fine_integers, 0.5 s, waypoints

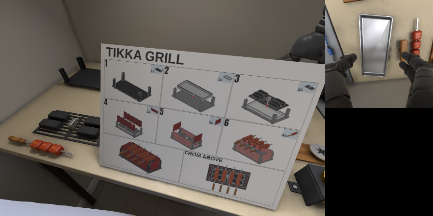R 694 -128 83, -1 1 -100, -9 100 1, 120, tips 0 -72 176, 15 71 178, -15 71 178. Base. Camera 127 37 382, 63 37 -69, 50 -87 -1
69419,-12765,8279,1381,-31299,-87,12007,0,-7207,17644,1517,7050,17798,-1517,7051,17798,0,0,0

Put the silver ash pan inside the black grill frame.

69599,-14278,7079,1420,-31320,2,12077,0,-7247,17678,1517,7007,17772,-1517,7007,17772,0,-4,-5
